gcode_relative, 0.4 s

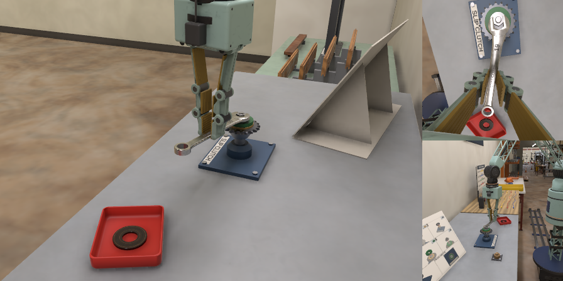R 645 543 131, 0 0 -100, 95 -30 0, 19. Camera 874 -124 457, -29 84 -46, 94 33 2

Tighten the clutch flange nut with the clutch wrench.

G91 G1 X-11.7 Y8.5 Z0.1 A0.0 B0.0 C-5.9 S0.0
